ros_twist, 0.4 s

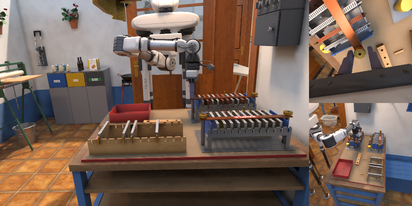R 619 119 140, 1 -1 -100, 97 -24 1, 35. Base. Camera 1578 -3 391, -96 -6 -29, -5 100 -5

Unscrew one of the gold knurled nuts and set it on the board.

twist: {linear: {x: 0.000, y: 0.000, z: 0.001}, angular: {x: 0.01, y: -0.02, z: -2.22}}
gripper: {position: 0.035}
cmd_vel: {linear: {x: 0.000, y: 0.000}, angular: {z: 0.000}}
